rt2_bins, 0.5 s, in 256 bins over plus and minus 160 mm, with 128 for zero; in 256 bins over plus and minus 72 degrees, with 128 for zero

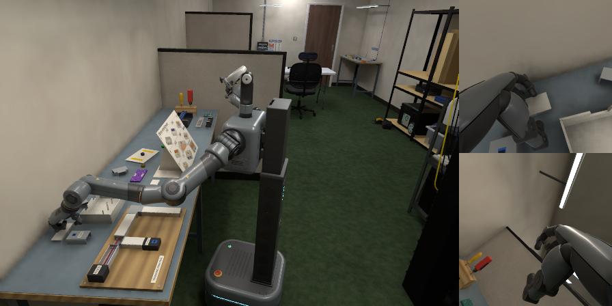R 371 -652 1195, 50 -72 -48, 48 -23 85, 31, tips 17 14 108, 27 79 110, 6 44 75, -13 40 67. L 638 588 839, 4 -28 -96, -87 -47 10, 31, tips 17 -14 108, 27 -79 111, 6 -44 75, -13 -41 67. Base. Camera -262 1304 1626, 26 -87 -42, -96 -29 2

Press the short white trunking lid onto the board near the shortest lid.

0 128 128 128 128 128 128 173 128 128 128 128 128 128 128 128 128 128 128 128 136 145 130 129 122 128 172 128 128 128 128 128 128 128 128 128 128 128 128 128 128 128
